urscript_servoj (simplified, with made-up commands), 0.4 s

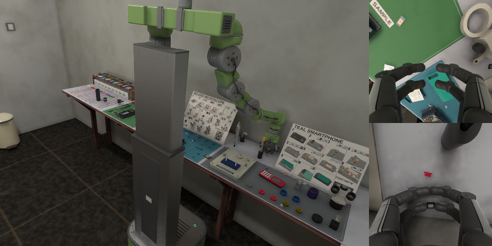R joints 21 25 16 32 155 86 34, 540 -367 -2, 0 1 -100, -18 98 1, 0, tips 18 -7 130, 18 6 131, -18 15 130, -18 -15 130. L joints 46 -11 49 58 140 118 -122, 365 489 100, 0 0 -100, 81 -59 0, 18, tips 19 17 131, 18 -17 130, -18 -17 130, -18 17 131. Torso joints 847. Base. Camera -822 -707 807, 71 55 -45, 64 -77 7
right: servoj([0.3587, 0.4320, 0.2791, 0.5585, 2.7122, 1.5045, 0.5864])
right: rq_move(255)
right: set_thumb([0.018, -0.007, 0.130])
right: set_index([0.018, 0.006, 0.131])
right: set_middle([-0.018, 0.015, 0.130])
right: set_ring([-0.018, -0.015, 0.130])
left: servoj([0.8015, -0.1971, 0.8604, 1.0116, 2.4467, 2.0647, -2.1265])
left: rq_move(218)
left: set_thumb([0.019, 0.017, 0.131])
left: set_index([0.018, -0.017, 0.130])
left: set_middle([-0.018, -0.017, 0.130])
left: set_ring([-0.018, 0.017, 0.131])
set_torso([0.847])
set_base([0.000, 0.000, 0.0000])

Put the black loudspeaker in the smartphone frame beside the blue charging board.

right: servoj([0.3596, 0.4100, 0.3064, 0.5762, 2.7004, 1.5340, 0.5744])
right: set_thumb([0.018, -0.006, 0.129])
right: set_index([0.018, 0.002, 0.129])
right: set_middle([-0.018, 0.011, 0.129])
right: set_ring([-0.018, -0.011, 0.129])
left: set_thumb([0.019, 0.017, 0.130])
left: set_middle([-0.018, -0.016, 0.130])
set_base([0.000, 0.000, -0.0001])
